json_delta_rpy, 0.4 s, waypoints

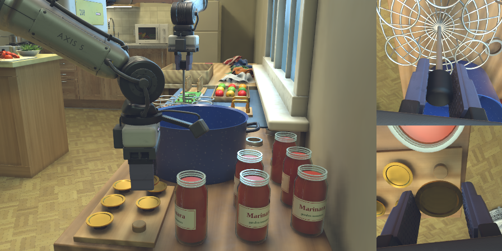R 384 -522 122, 0 1 -100, 13 -99 -1, 50. L 366 100 248, -1 0 -100, 99 -13 -1, 25. Base. Camera 535 -1065 378, -13 95 -28, 99 13 0

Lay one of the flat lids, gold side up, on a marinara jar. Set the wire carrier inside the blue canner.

{"right": {"position": {"x": 73.1, "y": 8.7, "z": 40.9}, "rotation": {"roll": 0.0, "pitch": 0.1, "yaw": 0.1}, "grip": 0.48}, "left": {"position": {"x": 8.7, "y": -28.2, "z": 86.0}, "rotation": {"roll": -0.2, "pitch": -0.3, "yaw": 0.0}, "grip": 0.00}, "base": {"forward": -0.1, "left": 0.1, "turn_left": 0.0}}
